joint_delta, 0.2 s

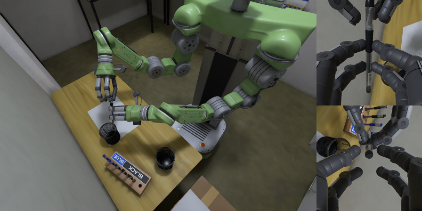R joints 31 4 88 52 109 -146 26, 563 -276 284, 59 48 -65, 55 35 76, 21, tips 19 -19 146, 18 19 146, -18 18 147, -18 -18 147. L joints -27 4 73 48 64 -74 27, 587 -228 246, 39 -88 -28, -70 -8 -71, 5, tips 18 10 146, 18 -11 146, -18 -10 146, -18 9 146. Torso joints 511. Base. Camera 732 172 805, -43 -39 -82, -63 78 -4

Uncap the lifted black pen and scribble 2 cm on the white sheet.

R500500504497500497507492t500504500i500496500m500494500r500505500 L500500500500500500500495t500486493i500522489m500521489r500480489 B500500500
